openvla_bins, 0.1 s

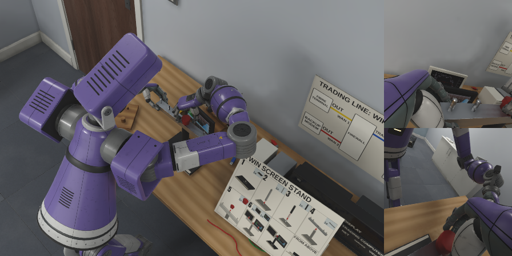R -23 -34 1725, -3 63 77, -98 -16 9, 43, tips 15 18 124, 24 76 125, 6 76 126, -10 40 66. L -130 -97 1815, 57 82 9, -69 54 -48, 28, tips 15 -25 124, 21 -68 125, 4 -68 125, -12 -63 121. Base. Camera 2320, 3 -64 -77

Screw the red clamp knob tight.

128 128 128 129 103 98 91 128 130 128 128 126 128 128 126 128 128 128 128 128 128 128 128 128 128 36 128 128 128 128 128 128 128 128 128 128 128 128 128 128 128
